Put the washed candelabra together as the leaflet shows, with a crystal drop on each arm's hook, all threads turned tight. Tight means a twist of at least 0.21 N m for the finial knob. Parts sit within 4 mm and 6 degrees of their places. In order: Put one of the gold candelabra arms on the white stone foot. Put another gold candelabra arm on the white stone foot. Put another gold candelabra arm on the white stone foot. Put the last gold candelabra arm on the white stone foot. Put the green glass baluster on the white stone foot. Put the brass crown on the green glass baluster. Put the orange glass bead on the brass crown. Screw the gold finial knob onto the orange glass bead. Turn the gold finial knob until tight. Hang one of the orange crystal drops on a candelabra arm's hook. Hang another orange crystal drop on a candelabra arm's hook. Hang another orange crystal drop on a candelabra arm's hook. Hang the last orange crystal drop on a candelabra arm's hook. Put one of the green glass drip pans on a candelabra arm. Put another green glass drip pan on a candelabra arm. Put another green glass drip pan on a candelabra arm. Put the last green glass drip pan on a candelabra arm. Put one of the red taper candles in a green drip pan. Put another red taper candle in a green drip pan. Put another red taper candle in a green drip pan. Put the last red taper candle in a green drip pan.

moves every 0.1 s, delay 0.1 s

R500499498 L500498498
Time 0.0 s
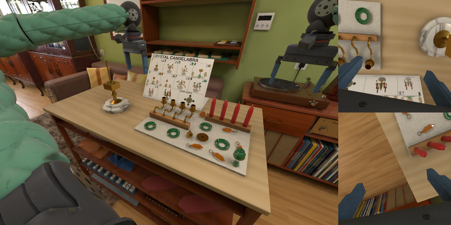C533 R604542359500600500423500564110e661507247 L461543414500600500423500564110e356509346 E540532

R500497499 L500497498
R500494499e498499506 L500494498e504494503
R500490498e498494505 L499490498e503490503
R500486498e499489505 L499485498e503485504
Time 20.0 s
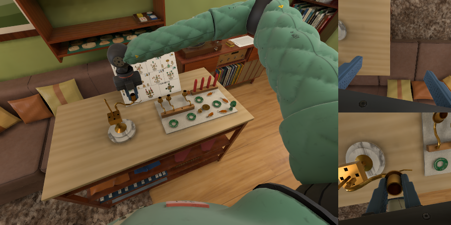C551 R451616369500600499592500538024e562531374 L320536322500600500401500484110e301503193 E491550

R497515498e537512496
R499513499e540511495
R499512500
R499513500
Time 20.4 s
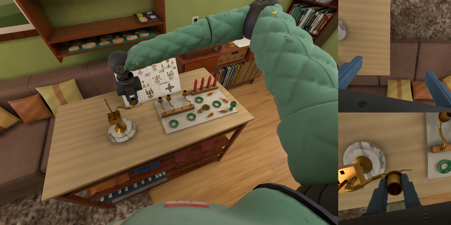C551 R450622369500600500592500539024e561534374 L320536322500600500401500484110e301503193 E491550

R499513500
R499513500500500499500
R499508500
hold
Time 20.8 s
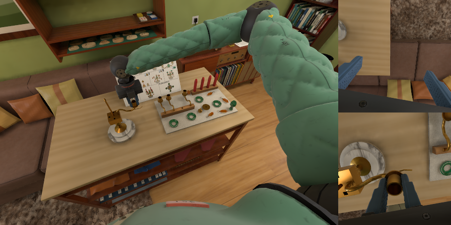C551 R450626369500600500592500539024e560536374 L320536322500600500401500484110e301503193 E491550

R499501500
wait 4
R499501501
hold
hold
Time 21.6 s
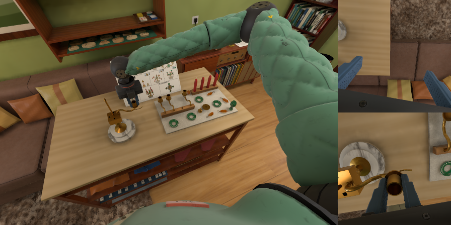C551 R450626369500600500592500540024e560537374 L320536322500600500401500484110e301503193 E491550

hold
R499502500500501500520
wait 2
R499501500
hold
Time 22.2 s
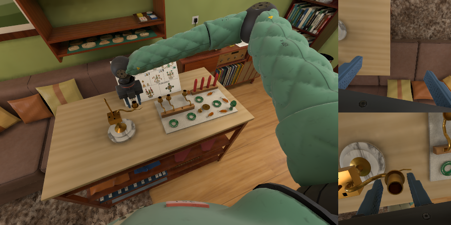C551 R450626369500600500592500539044e560537374 L320536322500600500401500484110e301503193 E491550

hold
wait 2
R499489500
R499478500
R500472502500502500500
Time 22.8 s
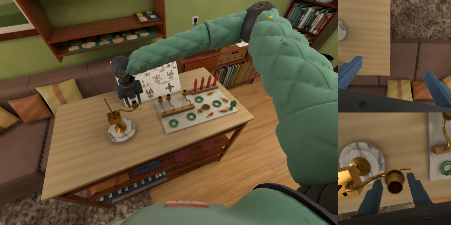C551 R451623369500600500592500539044e561534374 L320536322500600500401500484110e301503193 E491550

R503474503500504499504
R508479507500507499500e551489491
R514486512500510500500e558491489
R521492517499514500500
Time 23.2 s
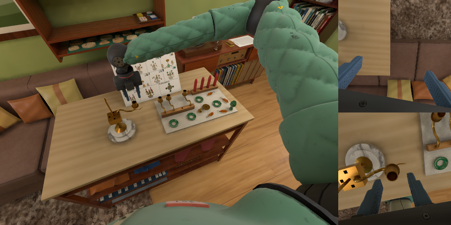C551 R452614371501600500594499533047e563530373 L320536322500600500401500484110e301503193 E491550

R527497520499517499500
R528500523499519499500
R529504523499519499500
R530507524499520499500
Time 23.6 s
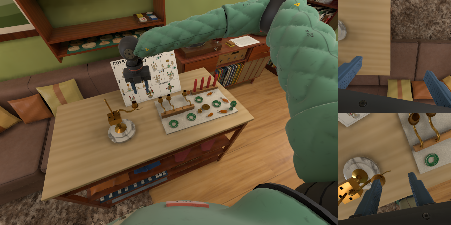C551 R463612379501600499599499511048e574528371 L320536322500600500401500484110e301503193 E491550

R530508523500520499500
R530510523500520499500e562508481
R530511523500519499500e558509481
R529512523500519499500e556511481
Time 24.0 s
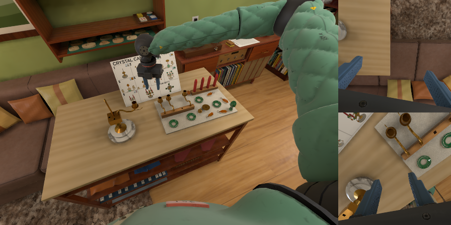C551 R478616390501600497598498479048e588530367 L319536322500600500401500484110e301504193 E491550

R528513522499519499500e556512480
R529514523499520499500
R529514522500520499500
R528514522500520499500
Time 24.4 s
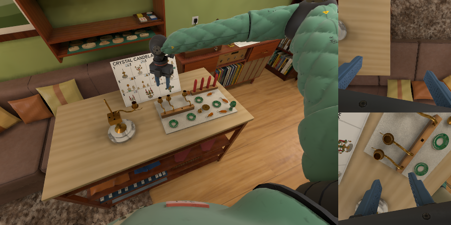C551 R490621399501600496588497452048e597533365 L319536322500600500401500484110e301504193 E491550

R528515522500519499500
R527516521500519498500
R527517520500519498500
R527519520499520499500e538514482
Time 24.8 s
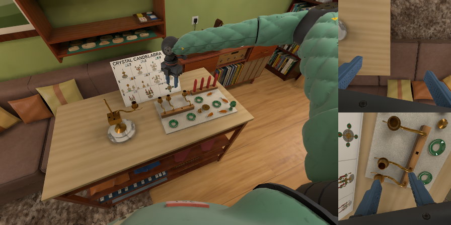C551 R501626407501600496573496432048e602535362 L319536322500600500401500484110e300504193 E491550

R526520519499519499500
R525521519500519499500
R522522516500517498500
R518521513500515498500
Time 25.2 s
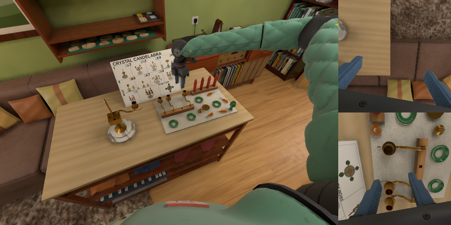C551 R514636417502600494548494413048e608540360 L319537322500600500401500484110e300504193 E491550

R514521510500513499500
R509522506500509500500
R505519504500505500500
R501512501500503499500
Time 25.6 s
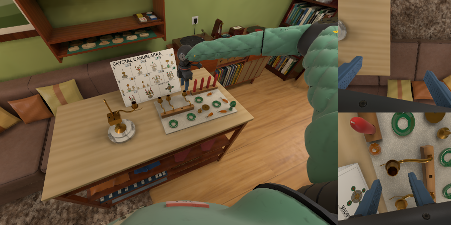C551 R519644420502600494534493406048e609543359 L319537322500600500401500484110e300504193 E491550

R499505499
hold
hold
hold
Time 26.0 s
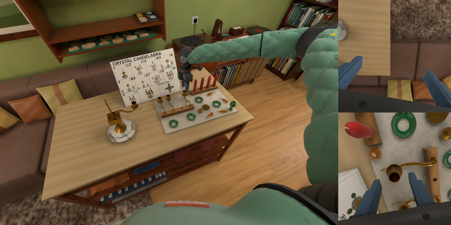C551 R520647421502600494532493405048e609545359 L319537322500600500401500484110e300504193 E491550

hold
R497500499
hold
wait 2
R498507498
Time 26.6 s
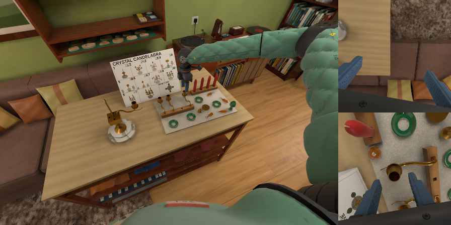C551 R520647421502600494532493405048e609545360 L319537322500600500401500484110e300504193 E491550

R498515498500499500500
R498522497e515515492
R499522498
R499518498
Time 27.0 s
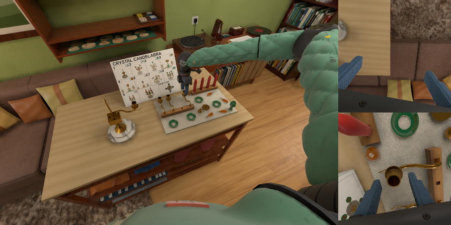C551 R520654420502600494533493406048e607547360 L319536322500600500401500484110e300504193 E491550

R499512499
R498506499
hold
hold
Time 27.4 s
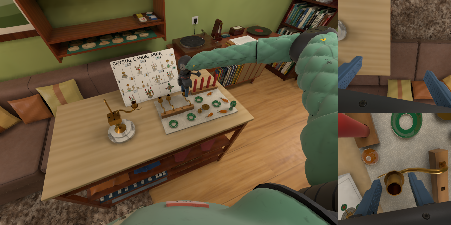C551 R520657420502600494533493406048e607549360 L319536322500600500401500484110e300504193 E491550

R498500499500500500460
R498501499500500500460
R498501499500500500460
R499501499500500500460
R499500498500500500475
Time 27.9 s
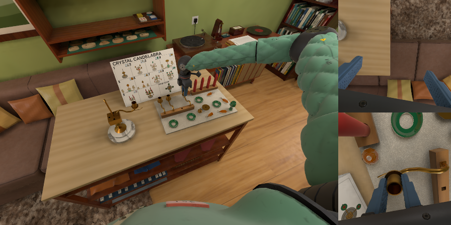C551 R520657420502600494533494406024e607549360 L319536322500600500401500484110e300504193 E491550

hold
hold
hold
R498491499
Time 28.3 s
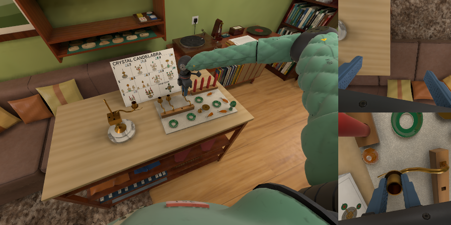C551 R520657420502600495533494406024e607549360 L319536322500600500401500484110e300504193 E491550

R498481500
R498473501
R497472500
R496473498499497500500
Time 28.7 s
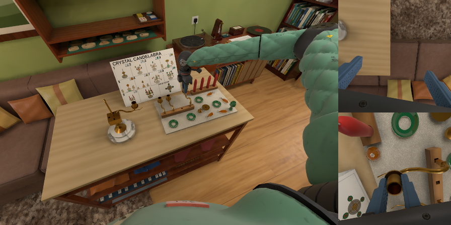C551 R520647421502600494532494406024e609545359 L319536322500600500401500484110e300504193 E491550

R493476496499494500500
R490479493500490500500e521496488
R487480490500487501500e519494489
R485480486500484501500e521496488
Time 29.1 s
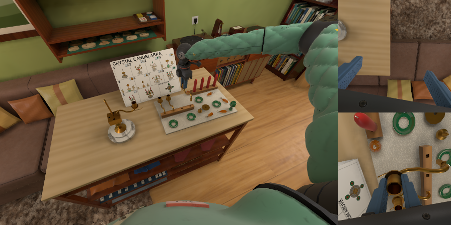C551 R517638418502600494545494411024e609540359 L319536322500600500401500484110e300504193 E491550

R483481484499482501500
R482482483499481501500
R482484483499481501500
R481485482500481501500
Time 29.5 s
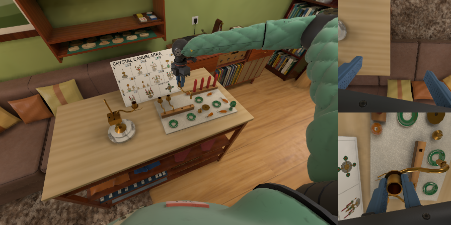C551 R510630412502600495567495426024e607537360 L319537322500600500401500484110e300504193 E491550

R481485481500480501500
R481486481500481501500
R480486481500481501500
R480487480499480501500e521500489
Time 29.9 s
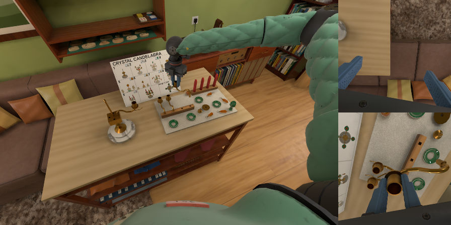C551 R503624404502600496585496448024e605534361 L319537322500600500401500484110e300504193 E491550

R480487480499480501500e521499489
R480488480500481501500
R481489481500481501500
R480488481500480501500
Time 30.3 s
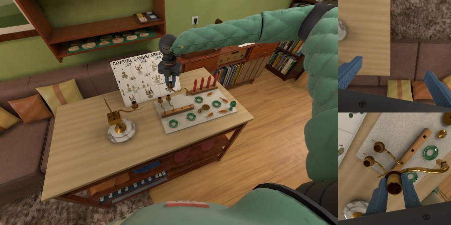C551 R495619396501600496597498474024e601531362 L319536322500600500401500484110e301504193 E491550

R480488481500481501500
R480489480500481501500
R480490479499481501500
R480490480499481500500e523499490
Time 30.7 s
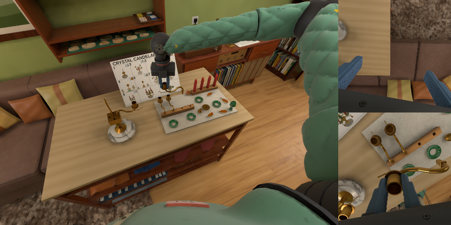C551 R488614388501600496600499502024e597530364 L319536322500600500401500484110e301504193 E491550

R480490480500481500500
R479490480500480501500
R480491480500481501500
R481491480500481501500
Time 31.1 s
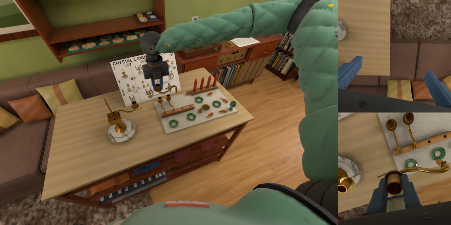C551 R481610380501600497596500527024e592527366 L319537322500600500401500484110e301504193 E491550

R480492480500481501500
R479492480500481500500
R479492480500481500500
R480492480500481500500e524500492
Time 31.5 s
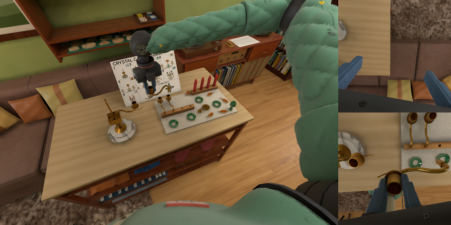C551 R472606371501600497583501555024e583526368 L319536322500600500401500484110e301504193 E491550

R480493479500480501500e525500492
R480493480500481501500
R479493480500481501500
R479494479500481500500
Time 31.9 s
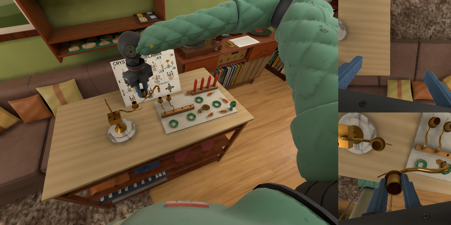C551 R464603362500600498564501577024e575524370 L320537322500600500401500484110e301504193 E491550

R480495480500481500500
R479495480500480500500
R479496480500481501500
R479497479500481501500
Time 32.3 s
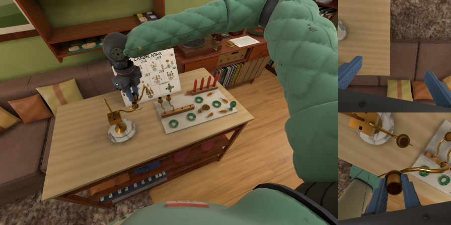C551 R456600353501600498540501592024e566524372 L320537322500600500401500484110e301504193 E491550

R480498479500481500500e522501496
R480499479500481500500
R478500478500480500500
R479502479500480501500
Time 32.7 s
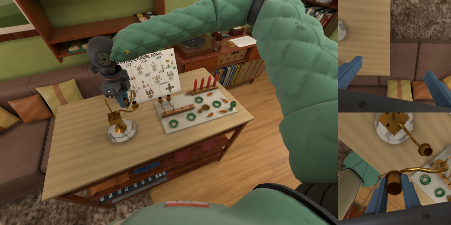C551 R449600346500600499516501599024e558523373 L320537322500600500401500484110e301503193 E491550

R479504480500481501500
R481507481500482500500
R482510482501482500500
R484513484501483500500
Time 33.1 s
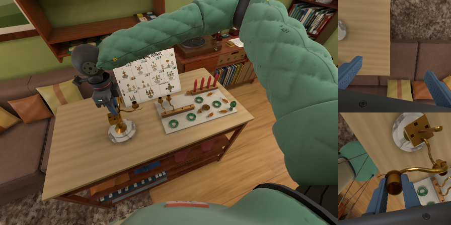C551 R441602337500600499488501599024e548525374 L320537322500600500401500484110e301503193 E491550

R486515487500486500500
R489518489500488500500
R491520492500490500500e535510502
R494521495500492500500
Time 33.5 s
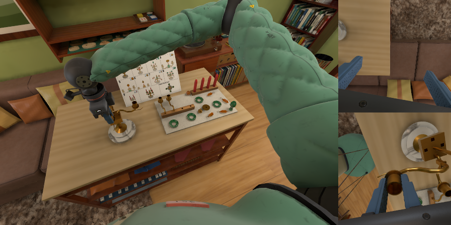C551 R436609331500600500466500594024e539531374 L320537322500600500401500484110e302503193 E491550

R496520498500494500500
R498513500
R499505500
hold
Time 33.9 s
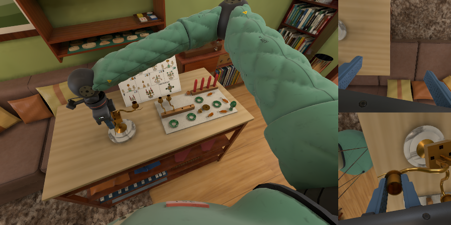C551 R435614331500600500461501592024e537534375 L320537322500600500401500484110e302503193 E491550

hold
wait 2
R499502501
R499502502
hold
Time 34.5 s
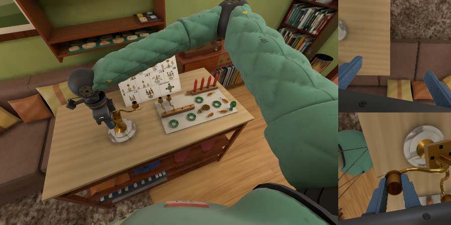C551 R435614331500600500461500592024e537534375 L320537322500600500401500484110e302503193 E491550

hold
hold
R499510500
R500519499
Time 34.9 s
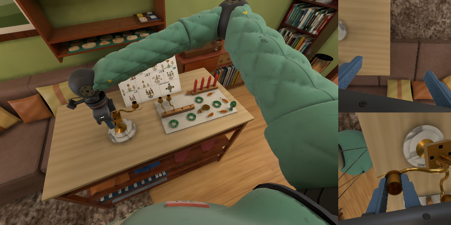C551 R435616331500600500461500592024e537535375 L320537322500600500401500484110e301503193 E491550

R500521500
R499516500
R499514500
R499513500
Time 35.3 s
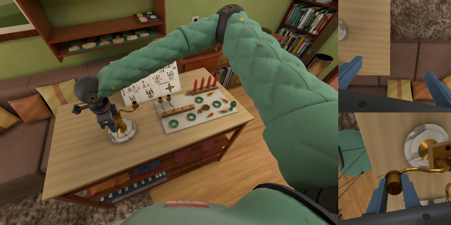C551 R435623331500600500461500592024e537539375 L320537322500600500401500484110e302503193 E491550

R499513500500500500500
R499512500
R499508500
R499504500
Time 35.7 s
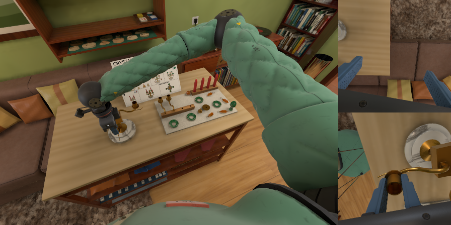C551 R435627331500600500461500592024e537542375 L320537322500600500401500484110e302503193 E491550

R499502500500500500500
hold
R499501500500500500520
hold
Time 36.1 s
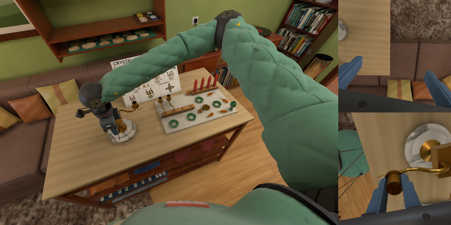C551 R435627331500600500461500592024e537542375 L320537322500600500401500484110e301503193 E491550

hold
hold
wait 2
R499491500
R499480501e545483500
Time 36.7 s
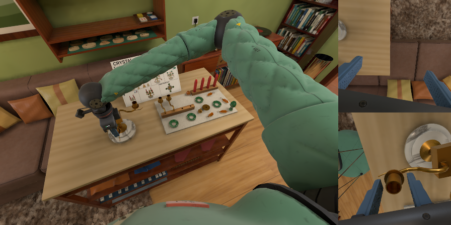C551 R435627331500600500461500592044e537542375 L320537322500600500401500484110e301503193 E491550

R500473502e549478500
R501473505500500500504
R507478512
R513485521499500499500
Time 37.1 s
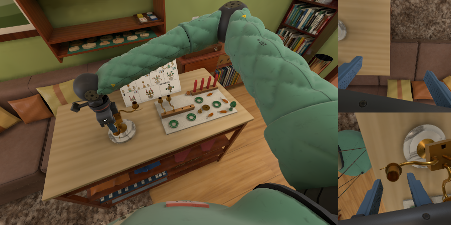C551 R436616332499600500461500592045e541534375 L320537322500600500401500484110e301504193 E491550

R520492530
R524497537499501499500
R528503541
R529506542499501500500
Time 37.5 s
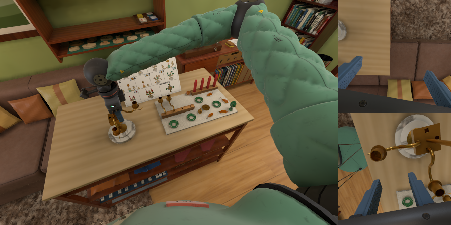C551 R444613343500600499462501592048e551533375 L320537322500600500401500484110e301503193 E491550

R529510542e581505488
R529511543500501499500e578507487
R528513542500501499500e573511486
R529515543499502499500e571512485
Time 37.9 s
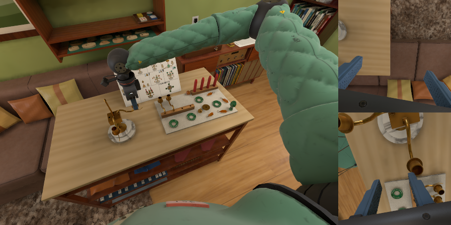C551 R456615361500600498463502593048e567534373 L320536322500600500401500484110e301504193 E491550

R529517543e569511483
R530516543
R529518541499501499500
R528518541
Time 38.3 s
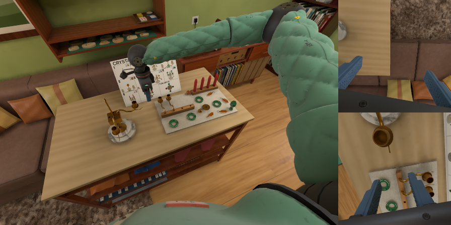C551 R469621379501600496464504593048e580537371 L320536322500600500401500484110e301503193 E491550

R528521540499501499500
R528522540
R527525539500501499500
R525527536500501499500e539516486
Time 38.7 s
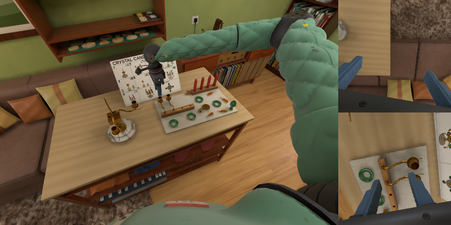C551 R483630398502600495466506594048e590543368 L319536322500600500401500484110e301503193 E491550

R522528530500501500500e535516487
R518528525500501500500
R511527515
R505520508
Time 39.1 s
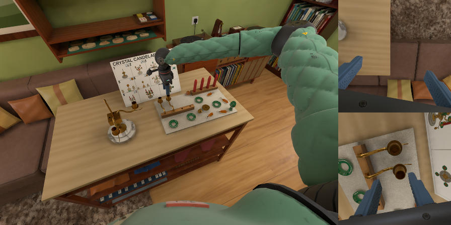C551 R492642410502600494467507594048e592549367 L319537322500600500401500484110e301504193 E491550

R501512502
hold
hold
hold
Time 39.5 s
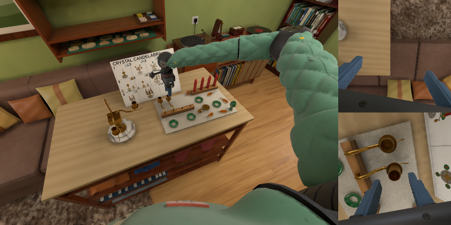C551 R493646411502600494467506594048e593551367 L319536322500600500401500484110e301504193 E491550

hold
hold
R498500499
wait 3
R498509499
R498517498
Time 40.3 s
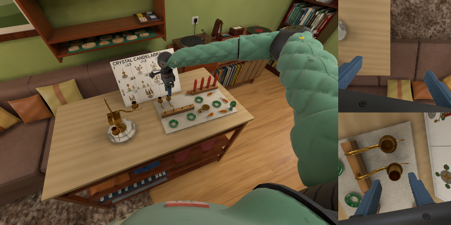C551 R493646411502600494467506594048e593551367 L319536322500600500401500484110e301504193 E491550

R499522498
R499522498
R499518498
R499513498
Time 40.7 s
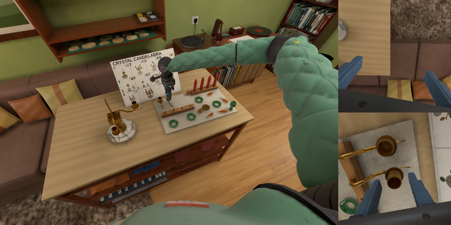C551 R493655411502600494467506594048e592556367 L319536322500600500401500484110e301504193 E491550

hold
hold
R498500499500500500460
R498501499499500500460
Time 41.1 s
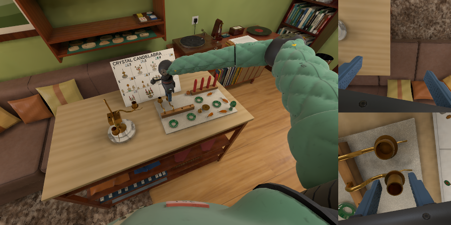C551 R493657411502600494467506594048e591557367 L319536322500600500401500484110e301504193 E491550

R498501499499500500460
R499501500500500500475
hold
hold
R499491500
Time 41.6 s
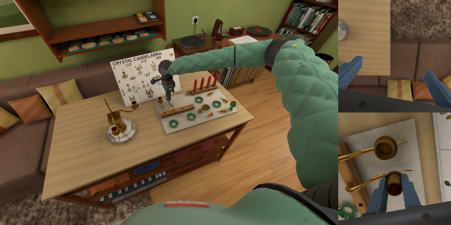C551 R493657411502600494467507594024e591557367 L319536322500600500401500484110e301504193 E491550

R498481501e527491490
R498473501
R497472501
R493471502
